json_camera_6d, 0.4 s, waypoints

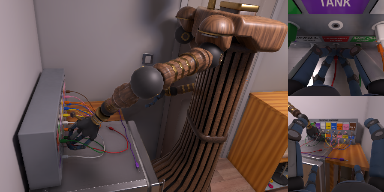R 1 -33 1509, -82 1 -57, -54 31 78, 195, tips 0 -110 179, 109 0 179, 0 109 179, -109 0 179. L -378 248 1069, -73 68 13, -64 -73 23, 8, tips 0 11 176, 11 -1 175, 5 -17 177, -16 4 178. Base. Camera 810, 10 -89 -45
{"right": {"position": [0.001, -0.033, 1.509], "rotation": [-0.183, -0.952, 0.245, -0.544, 0.305, 0.782], "gripper": 0.195, "thumb": [0.000, -0.110, 0.179], "index": [0.109, 0.000, 0.179], "middle": [0.000, 0.109, 0.179], "ring": [-0.109, 0.000, 0.179]}, "left": {"position": [-0.378, 0.248, 1.069], "rotation": [-0.249, -0.083, -0.965, -0.641, -0.733, 0.229], "gripper": 0.008, "thumb": [0.000, 0.011, 0.176], "index": [0.011, -0.001, 0.175], "middle": [0.005, -0.017, 0.177], "ring": [-0.016, 0.004, 0.178]}, "base": [0.000, 0.000, 0.000]}

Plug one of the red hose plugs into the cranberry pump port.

{"right": {"position": [0.001, -0.033, 1.510], "rotation": [-0.177, -0.952, 0.248, -0.549, 0.305, 0.779], "gripper": 0.195, "thumb": [0.000, -0.110, 0.179], "index": [0.109, 0.000, 0.179], "middle": [0.000, 0.109, 0.179], "ring": [-0.109, 0.000, 0.179]}, "left": {"position": [-0.384, 0.249, 1.067], "rotation": [-0.215, -0.110, -0.971, -0.607, -0.763, 0.221], "gripper": 0.000, "thumb": [0.000, 0.010, 0.175], "index": [0.009, 0.000, 0.174], "middle": [0.000, -0.009, 0.173], "ring": [-0.007, 0.000, 0.174]}, "base": [0.000, 0.000, 0.000]}
